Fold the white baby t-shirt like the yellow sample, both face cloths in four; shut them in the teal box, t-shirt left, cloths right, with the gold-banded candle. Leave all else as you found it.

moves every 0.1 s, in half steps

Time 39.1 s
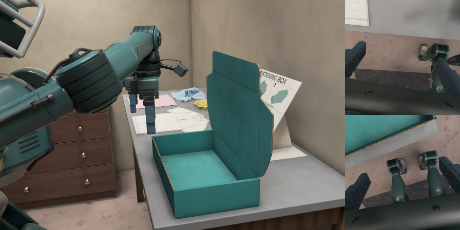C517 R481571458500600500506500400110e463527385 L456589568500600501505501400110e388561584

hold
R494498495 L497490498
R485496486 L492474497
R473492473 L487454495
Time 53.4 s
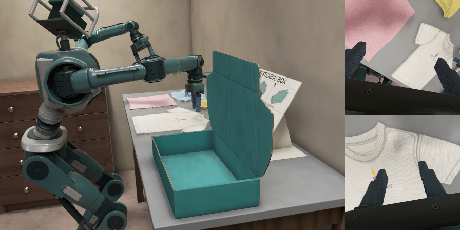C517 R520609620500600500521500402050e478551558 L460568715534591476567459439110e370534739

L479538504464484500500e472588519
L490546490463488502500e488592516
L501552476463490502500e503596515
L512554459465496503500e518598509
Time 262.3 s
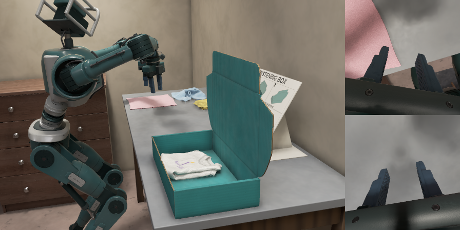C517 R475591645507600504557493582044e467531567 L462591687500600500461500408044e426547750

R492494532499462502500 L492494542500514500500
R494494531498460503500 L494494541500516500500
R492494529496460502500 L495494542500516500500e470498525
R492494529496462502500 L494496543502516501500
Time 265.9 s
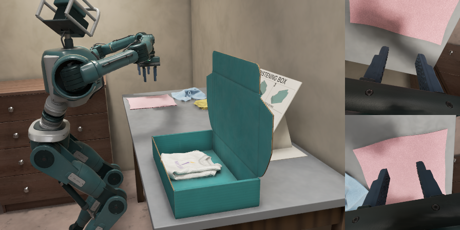C517 R463590702500600499403500478044e459542628 L451590757500600500403500478044e381555772

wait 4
R501500498
hold
hold
hold
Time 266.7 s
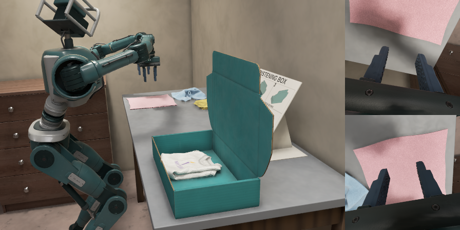C517 R464590702500600500403500478044e459542627 L451590757500600500403500477044e381555772

R500510500 L502510497
R502520501 L505520497
R503534502 L508534493
R505542504 L509542492
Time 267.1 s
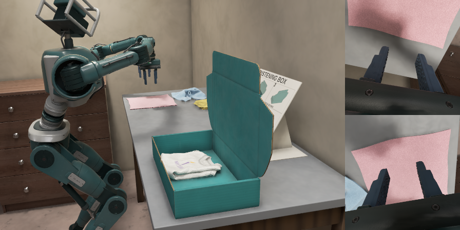C517 R464595702500600500403500478044e459544627 L452595756500600500403500477044e381556772

R505548504 L509546492
R503548502 L508548493
R503548502501500498500 L508548493
R503548502 L507548495
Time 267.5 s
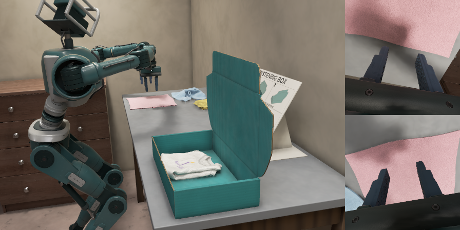C517 R465605703500600500403500478044e460549628 L453605755500600500403500477044e381558772

R503548502 L505546494
R503546502 L504546495
R502546501 L504548495
R502548501 L502548497e502502501
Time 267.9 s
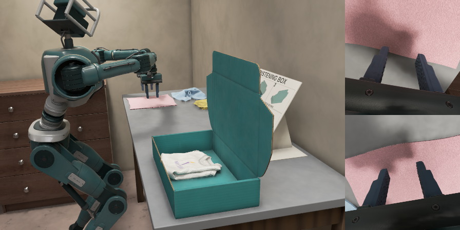C517 R465614703500600500403500478044e460554628 L454615754500600500403500477044e382561772

R502548501 L501548498
R502546501 L502544501501500498500
R500538500 L500538500
R500528500 L500528500
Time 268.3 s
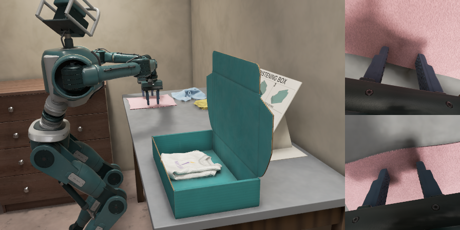C517 R465623704500600500403500478044e460559629 L454623754500600500403500477044e382562772

R500514500 L500514500
hold
L500500500
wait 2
R500502500 L500502500
R500506500 L500506500
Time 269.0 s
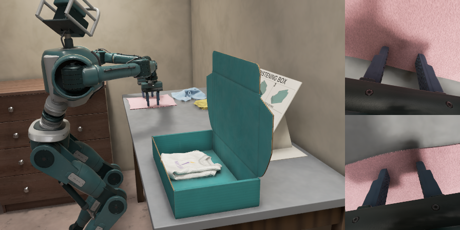C517 R465624704500600500403500478044e460560629 L454624753500600500403500477044e382562772

R500508500 L500508500
R500508500 L500508500
R500510500 L500510500
R500508500
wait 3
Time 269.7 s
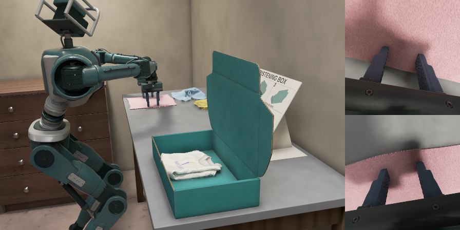C517 R465625704500600500403501478044e460561629 L454625753500600500403500477044e383562772

R500508500500498500490 L500508500500500500490
R500508500500498500490 L500508500500500500490
R500508500500500500490 L499508502499500502490
R501508498499500502490 L499508502499500502490
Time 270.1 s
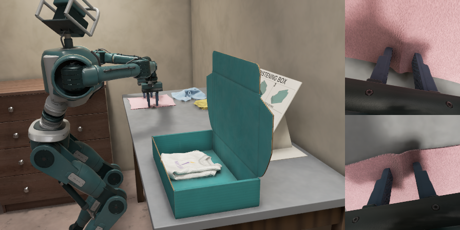C517 R465625704500600501403501477030e460561629 L454625753500600500403500477028e383562772

R501508498499500502490 L499508502500500500490
R500508500500500500490 L500508500500500500490
R500508500498500499490 L499508502500500500490
R501508498498500499492 L499508502500500503493
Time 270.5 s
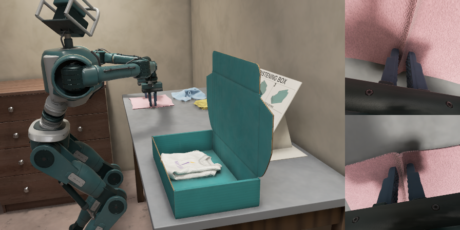C517 R465625704500600500403501477011e460561629 L454625753501600500403501477010e382562772

R501508498500500500493 L499508502500500503493
hold
L499508502500500500500
hold
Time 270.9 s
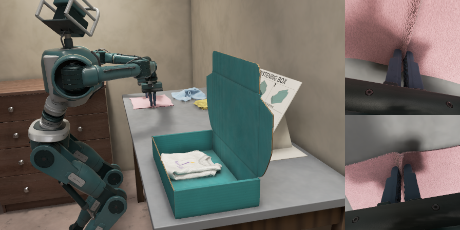C517 R465625704501600501403501477007e460561629 L454625753501600500403501477006e383562772

hold
L499508502499500502490
hold
hold
L499508502502500501500
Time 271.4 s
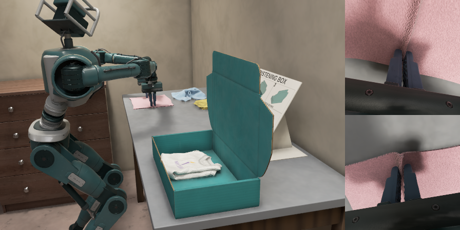C517 R465625704501600501403501477007e460561628 L455625754500600500403500477004e383562772

hold
hold
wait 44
R501502498497502500500 L497502500
R501496498496502502500 L497496500
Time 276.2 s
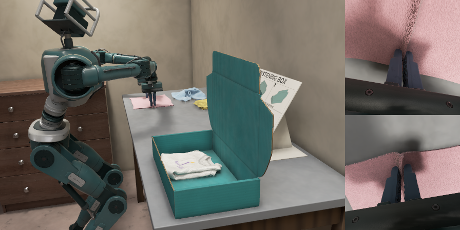C517 R465625704500600501403501477007e460561629 L454625753500600500403500477004e383562772

R500488500 L499490502499500502500
R500482500499500502495 L500484500
R500478500500500500500 L500478500
R500478500 L500476500
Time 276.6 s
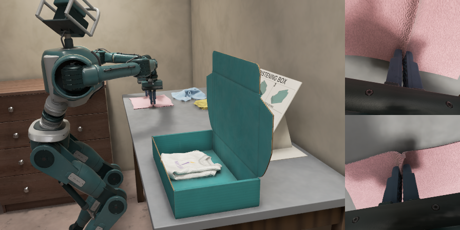C517 R465622704499600499403499478004e460559629 L454622753500600500403499477004e382562772

R500476500 L502474501
R500474500 L500474500
R500482500 L500484500
L500494500
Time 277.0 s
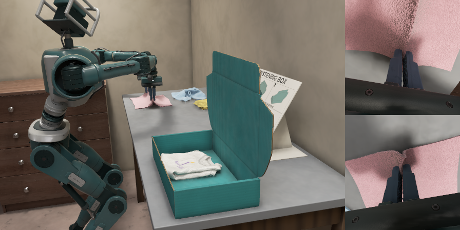C517 R465617704500600499403500478004e460556629 L454617753500600500403500477004e382561772

hold
hold
R503476500 L500474500
R504450498501500498500 L497448500501500498500
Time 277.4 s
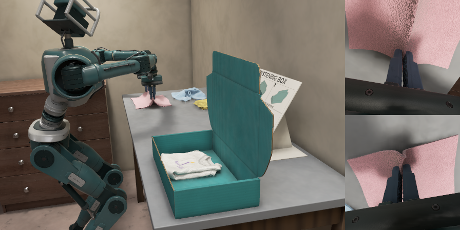C517 R466614704500600499403500478004e460556629 L454614754500600500403500477004e382561772

R504436498 L498434499
R501438496 L500438497
R502440494 L502440494
R503438490 L503438490
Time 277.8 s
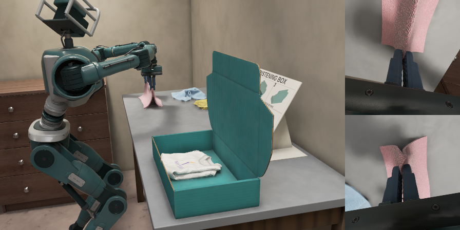C517 R466601703500600500403500478004e460549628 L454601753500600500403500478004e383558772

R505438481 L505436481
R508440473 L508440473
R510452467 L512452466e525480494
R511468463 L513468464
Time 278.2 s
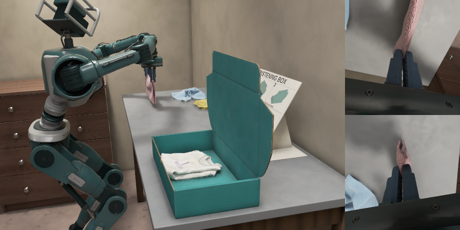C517 R468589697501600500403501478004e462542623 L456589747500600501403500477004e388555771

R514482460 L514482460
R515490456498500499500 L515492456
R514494453 L515494451500500497500
R515496448500500497500 L515496448501500496500
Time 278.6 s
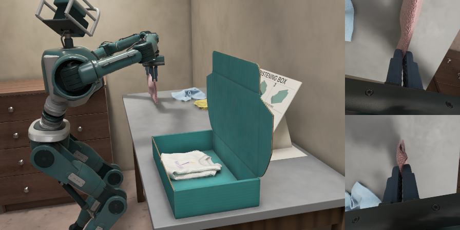C517 R471587688501600500403501478004e466541614 L459587738501600501403501477004e394553770

R518496445501500496500 L516496444501500496500
R518496441501500496500 L518496441499500494500
R520496439501500496500 L520496439501500493500
R520496439501500496500 L519498436501500493500e536486483
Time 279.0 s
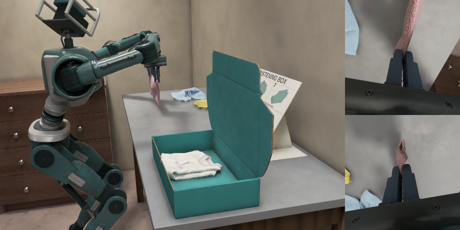C517 R475586676505600501403505478004e470540602 L463586725505600502403505477004e401552767

R519496436499500494500 L519498436502500494500
R519498436501500493500 L519496436501502493500
R521498435501500493500 L521498435501502493500
R521500435501500493500 L521500435501500493500
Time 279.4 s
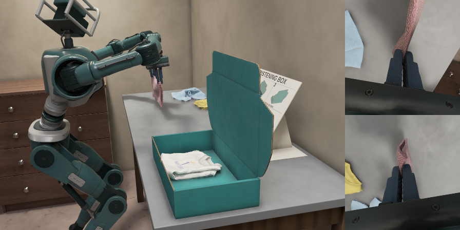C517 R479586662510600502403510478004e472539588 L468586712510600502403510478004e410550762

R521500438501500493500 L522500436501500493500
R520500439502500494500 L520500439501500493500
R520498442502500494500 L518500441501500493500
R520498442501500493500 L520500442502500494500
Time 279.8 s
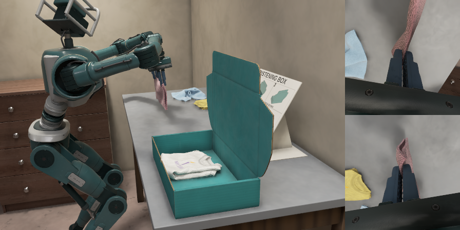C517 R483586651514599503404514478004e472540575 L471586701514599503403514478004e419549756

R519500444499500494500 L520500442502500494500
R520502442499500494500 L519500444501500493500e534488466
R522502443501500493500 L520500445502500491500e533488465
R520502445502500491500 L520500445502500491500e534488460
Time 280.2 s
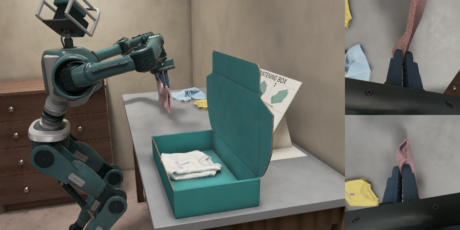C517 R488586638519598504404519478004e470541563 L476586688518598505404519478004e427547749

R522502443502500491500 L522502443501500493500
R522502443501500493500 L522502443501500493500
R522502443501500493500 L522504443502500491500
R520502445502500491500 L520504445502500491500
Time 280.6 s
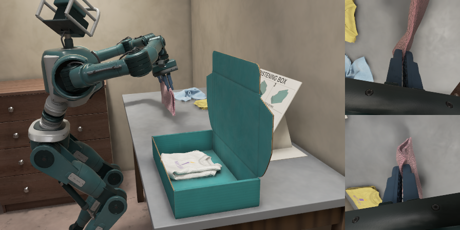C517 R493587626524597505406524478004e466543552 L481587676524597506405524478004e434545740

R520504445502500491500 L520504445502500491500
R523504444502500491500 L522504443502500491500
R523504444501500493500e471506452 L523504444500500490500
R523504444502500491500 L523504444500500490500
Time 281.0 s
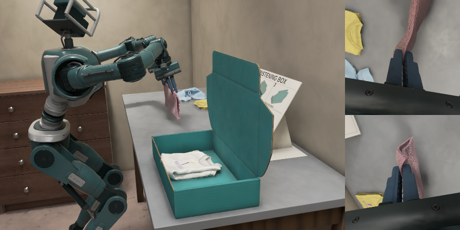C517 R497587616529596506407529478004e461546541 L485587666528596507407529479004e440545730

R522504446502500491500 L522506446502500491500
R521506448502502491500 L521506448502500491500
R513504467 L513504467
L504500488
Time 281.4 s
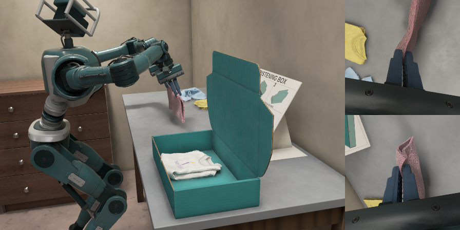C517 R501588606534594507408534479004e455548533 L489589656533594508408534479004e444545721

R502498501
hold
hold
R500500500
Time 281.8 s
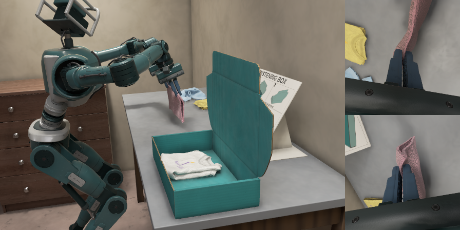C517 R501588607533594507408534479004e455548533 L489589656533594508408534479004e444545721

hold
L500500500501500498500
hold
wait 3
R528500507504498485500 L531498509503500487500e498494503
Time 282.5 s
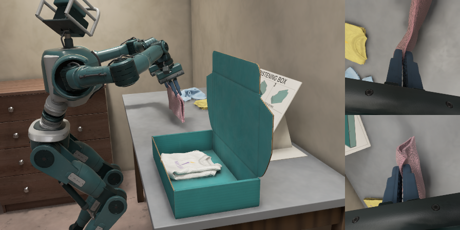C517 R501588607533594507408534479004e455548533 L489589656534594508409534479004e444545721

R557500514508498473500 L562498515507500472500e496492505
R576504519509500466500 L578500521507500465500e498496503
R580506522507500465500 L578504521507502465500
R572508521506500467500 L572506521508500468500
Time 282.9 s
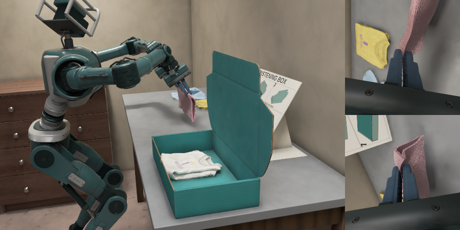C517 R513589610549586512416550481004e457550535 L501589659550586512416551481004e444544721

R563512517506500469500 L562512518506500469500
R547518511508500471500 L545518510505500471500
R532522508507500475500 L531522506504500475500
R506524502504500485500 L506524502504500485500
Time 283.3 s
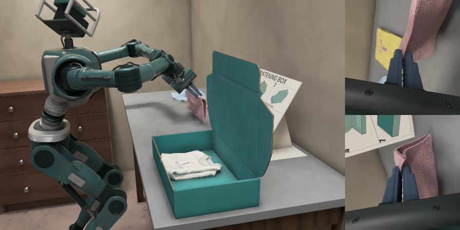C517 R525592613567572516429569484004e458555535 L513592663567572516430569484004e444547722

R482528496501500493500 L482528496
R459532491e483506479 L461532492
R446534488 L447536489
R441536487 L443538488
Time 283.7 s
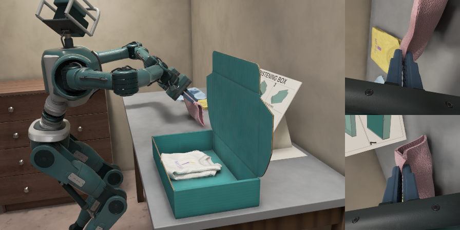C517 R518598612569570516432571484004e455557532 L507599661569570516431571484004e444550722

R441542487 L441540487
R444542487 L443542488500500500500
R446544488 L446544488e503516492
R447544489 L447544489
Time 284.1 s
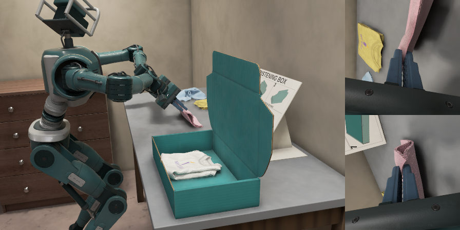C517 R506607609569570516431571484004e451561527 L495607659569570516431571484004e445554722

R449544488 L449542488
R450542489 L450542489
R452538490 L453540489
R458534492e487508487 L459536491
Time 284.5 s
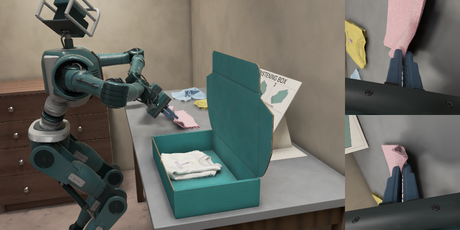C517 R497615607569570516432571484004e447565524 L486615657569570516431571484004e446559720

R463530492 L462532493
R469524494 L469524494
R477518494 L475518496
R487510497 L487510497
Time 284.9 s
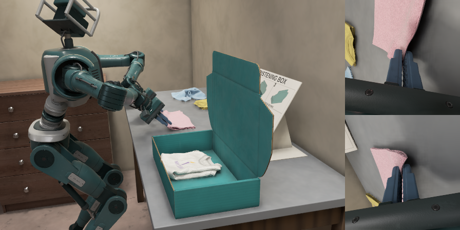C517 R490621605569570516431571484004e445566523 L479621655569570516431571484004e446562718

R496504499
hold
hold
R500500500500500500514 L500500500500500500514
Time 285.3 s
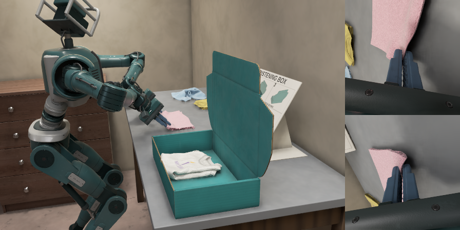C517 R489622605569570516431571484005e445567523 L477622655569571516431571484004e446563718

hold
hold
hold
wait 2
R487492497 L487490495
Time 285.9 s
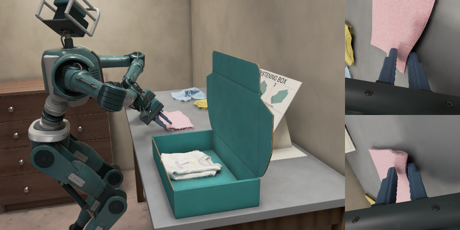C517 R489622605569570516431571484018e445567523 L477622655569570516431571484018e446563718

R481486495 L475482493
R485484496500500503500 L473470492499500504500
L481466495497500510500
L491474498
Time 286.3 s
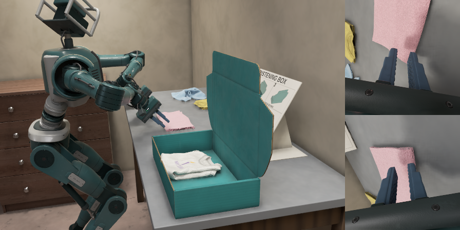C517 R486619604568571516431570484018e443566521 L473616654567573515429568484018e446561717

L496490499
hold
hold
R499492504498500503540 L503490510495494503540
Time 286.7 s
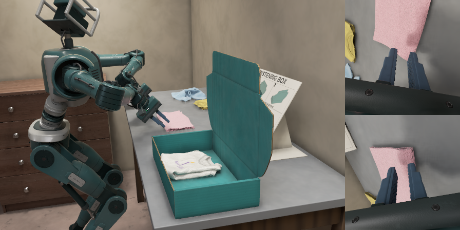C517 R486619604568571516430570484018e443566521 L472615653566574515428568484018e446560718

R497482508497500508540e509496505 L505478519491488508540e491486524
R497470513497500513540e517480511 L507464533486480512540
R495464516498500516533e523468516 L509456540483476515540
R497460520496500518500e528470519 L509452547482472516540
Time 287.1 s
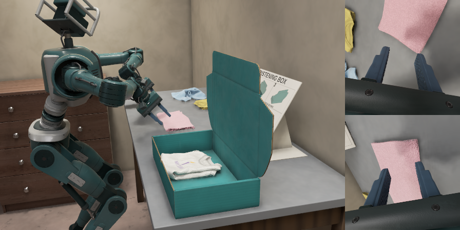C517 R486615606563576515426565483040e447562524 L473610658560579516427561471041e444557725

R496460522496500518500 L510450549482472516540
R494462523496500518500 L510454549482472516540
R494464523496500518500 L509456550481472518536
R495466526495500519500 L509460553481472518500
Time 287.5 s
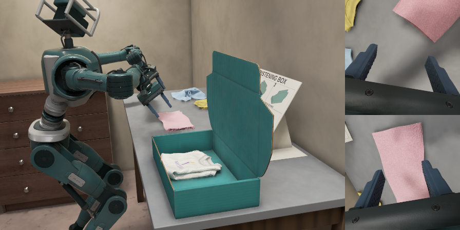C517 R484607611553584513419555481060e452557529 L475600668547587515428547449077e439555735

R495466526495500519500 L509462553482474516500
R495468529496500518500 L511466554482474516500
R494470531496500518500 L510468556482472516500
R494470531496500518500 L510472556482470516500
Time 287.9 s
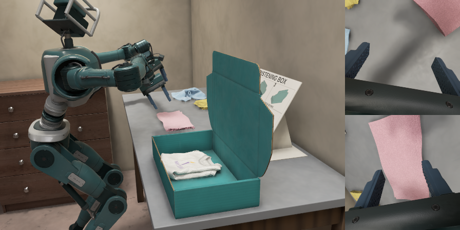C517 R483599617540591509411541479060e458553536 L477591681531594510436528428100e433554743

R494472533496500518500 L510474556483470515500
R494474533496500518500 L512476560489468511500e474492530
R494476533495500516500 L512478563493466509500e476484524
R494478533495500516500e521478542 L511478567494464508500e476482524
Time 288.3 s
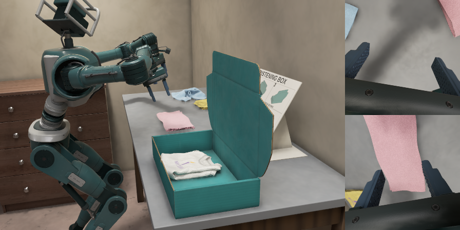C517 R482594624529596506407529478060e464549545 L479586693521598506453516413100e428553749

R496478535496500515500 L511480567494464508500e476478521
R496478538499500514500 L511478570494464508500e473474522
R494482541499500514500 L511480570493466509500
R494482543496500515500 L512482573493464509500
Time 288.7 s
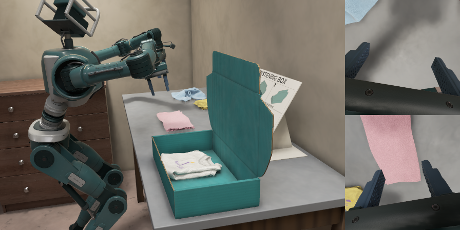C517 R480589631518598504404519478060e468545554 L481582707513599506476509403100e422549754

R494482546497500513500 L512484573494464508500e482486514
R496484548497500513500 L512486575495464509500e480478512
R496486548497500513500 L512486575495466509500e481482511
R496486550497500513500 L512490578494466508500e485490509
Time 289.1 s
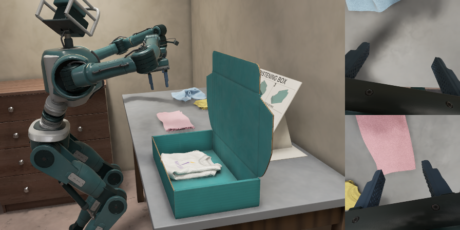C517 R479586641508600501403508477060e471543566 L483579722505600504501503400100e418546756

R493488551497500513500 L511492577494466508500e489498507
R495490542499500512500 L509494563495470506500
R498494532499500507500 L507498546496480505500
R499496517 L503498525500490503500
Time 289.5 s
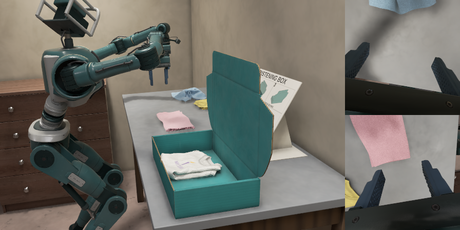C517 R478584650500600500403500477060e472542576 L485577736500600500521500402100e417546757

L501500508502496501500
R500500500500500500500
hold
L503502500500500500460
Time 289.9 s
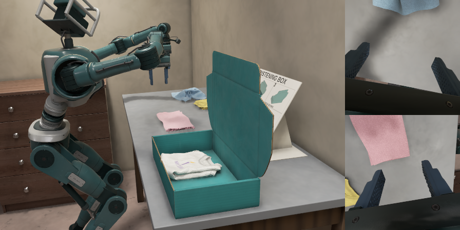C517 R478584651500600500403500477060e472542577 L485577737500600500523500403100e417545757

L510506497500496500460
L521512493500492500460
L534522489500486500460
L542530485500482500460
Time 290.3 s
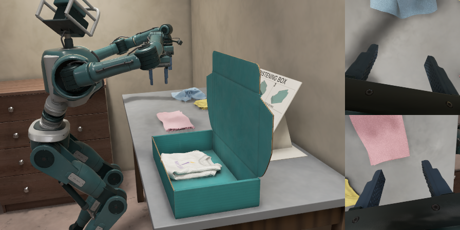C517 R478584651500600500403500477060e472542577 L488579736500600500527500404075e420546755

L545534485500478500464
L542536485500478500500
L541538486500480497500
L538540487500480497500
